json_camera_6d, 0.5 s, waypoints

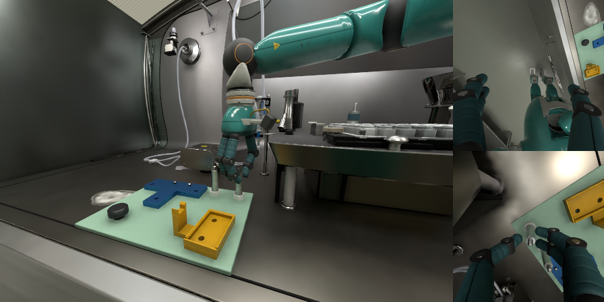R 31 51 346, 1 98 20, -73 15 -67, 20, tips 0 -19 145, 12 19 146, -12 19 146. L -338 -150 -55, 0 98 21, 71 -15 69, 126, tips 0 75 145, 12 -74 147, -12 -74 147. Base. Head -45 12. Camera 1090, 0 -98 -21
{"right": {"position": [0.031, 0.051, 0.346], "rotation": [0.683, 0.142, -0.717, -0.731, 0.146, -0.667], "gripper": 0.020, "thumb": [0.000, -0.019, 0.145], "index": [0.012, 0.019, 0.146], "middle": [-0.012, 0.019, 0.146]}, "left": {"position": [-0.338, -0.150, -0.055], "rotation": [-0.706, -0.149, 0.692, 0.708, -0.146, 0.691], "gripper": 0.126, "thumb": [0.000, 0.075, 0.145], "index": [0.012, -0.074, 0.147], "middle": [-0.012, -0.074, 0.147]}, "base": [0.000, 0.000, 0.000], "head": [-0.785, 0.208]}

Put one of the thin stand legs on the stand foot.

{"right": {"position": [0.031, 0.052, 0.346], "rotation": [0.683, 0.143, -0.716, -0.730, 0.146, -0.667], "gripper": 0.019, "thumb": [0.000, -0.017, 0.145], "index": [0.012, 0.017, 0.146], "middle": [-0.012, 0.016, 0.146]}, "left": {"position": [-0.338, -0.150, -0.055], "rotation": [-0.706, -0.149, 0.692, 0.708, -0.146, 0.691], "gripper": 0.126, "thumb": [0.000, 0.075, 0.145], "index": [0.012, -0.074, 0.147], "middle": [-0.012, -0.074, 0.147]}, "base": [0.000, 0.000, 0.000], "head": [-0.785, 0.208]}
